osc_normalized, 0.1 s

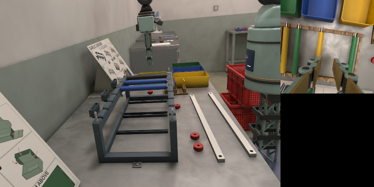R 697 45 135, 0 1 -100, 0 100 1, 32. Base. Camera 599 1302 372, 13 -94 -32, -99 -10 -9

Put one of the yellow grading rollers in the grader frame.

[-0.001, -0.146, -0.029, 0.000, 0.000, 0.000, 0.64, 0.000, 0.000, 0.000]
